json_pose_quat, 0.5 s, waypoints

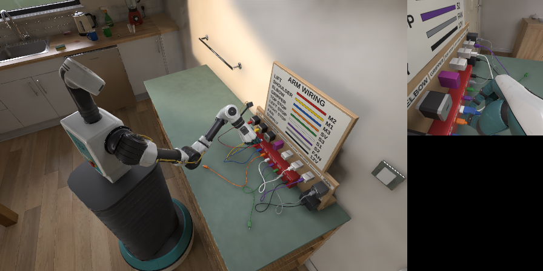R 554 -463 167, 47 -32 -83, -57 -82 0, 2, tips 16 34 124, 17 56 126, 7 45 63, -10 43 56, -22 42 51. Base. Camera -205 -767 1039, 51 47 -72, 62 -78 -6
{"arm": {"position": [0.554, -0.463, 0.167], "rotation": [0.087, 0.912, -0.284, 0.283], "gripper": 0.002, "thumb": [0.016, 0.034, 0.124], "index": [0.017, 0.056, 0.126], "middle": [0.007, 0.045, 0.063], "ring": [-0.010, 0.043, 0.056], "little": [-0.022, 0.042, 0.051]}, "base": [0.000, 0.000, 0.000]}

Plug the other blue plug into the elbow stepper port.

{"arm": {"position": [0.554, -0.463, 0.168], "rotation": [0.087, 0.913, -0.283, 0.282], "gripper": 0.000, "thumb": [0.018, 0.046, 0.120], "index": [0.019, 0.043, 0.121]}}
